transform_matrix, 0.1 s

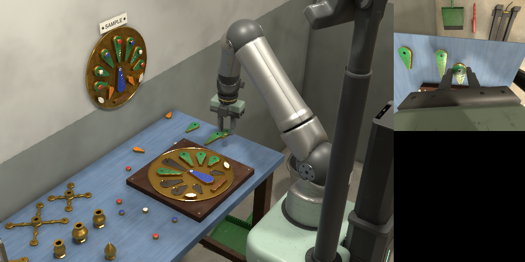R 496 -260 63, 0 0 -100, -99 -15 0, 33. Camera -382 1093 1124, 50 -67 -55, -80 -60 0
matrix: 0.154 -0.988 0.002 0.496 -0.988 -0.154 0.001 -0.260 -0.001 -0.002 -1.000 0.063; gripper: 0.033

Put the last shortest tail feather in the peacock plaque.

matrix: 0.467 -0.884 0.001 0.491 -0.884 -0.467 0.002 -0.221 -0.001 -0.002 -1.000 0.074; gripper: 0.001
